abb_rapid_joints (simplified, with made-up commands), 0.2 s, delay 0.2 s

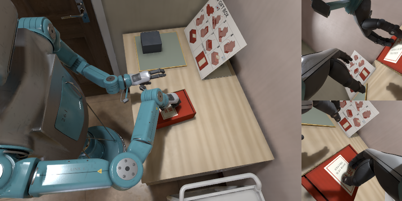R joints 80 7 -94 79 45 -62 62, 534 55 915, -4 -2 -100, 93 36 -4, 41, tips 15 19 125, 21 75 126, 4 75 125. L joints 4 20 -37 120 119 60 -125, 488 195 958, 71 33 -62, -67 3 -74, 89, tips 15 6 125, 21 -98 126, 4 -99 126. Torso joints 346. Base. Camera 413 -300 1704, 5 45 -89, 100 -9 1
T_ROB_R: MoveAbsJ [80.0,7.2,-93.9,79.3,45.2,-62.4,62.3], v10, fine, tool0;
T_ROB_R: g_MoveTo 40.5;
T_ROB_R: Set_thumb [15.3,19.2,124.7];
T_ROB_R: Set_index [20.8,74.6,125.6];
T_ROB_R: Set_middle [3.9,74.8,125.5];
T_ROB_L: MoveAbsJ [4.2,20.4,-36.6,120.2,119.2,59.9,-124.7], v10, fine, tool0;
T_ROB_L: g_MoveTo 89.1;
T_ROB_L: Set_thumb [15.3,5.7,124.6];
T_ROB_L: Set_index [20.8,-98.1,125.9];
T_ROB_L: Set_middle [4.0,-98.8,125.8];
Set_torso [345.8];
Set_base [0.0,0.0,0.0];

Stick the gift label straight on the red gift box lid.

T_ROB_R: MoveAbsJ [77.8,5.5,-94.6,76.4,43.1,-60.7,62.8], v60, fine, tool0;
T_ROB_R: g_MoveTo 40.6;
T_ROB_R: Set_thumb [15.4,19.8,124.3];
T_ROB_R: Set_index [20.8,74.4,125.5];
T_ROB_R: Set_middle [3.9,74.6,125.5];
T_ROB_L: MoveAbsJ [1.1,25.8,-29.6,124.4,125.5,55.8,-114.7], v150, fine, tool0;
T_ROB_L: g_MoveTo 95.6;
T_ROB_L: Set_thumb [15.7,12.2,123.3];
T_ROB_L: Set_index [20.7,-105.5,124.3];
T_ROB_L: Set_middle [4.1,-106.1,125.6];
Set_base [0.1,0.0,0.0];
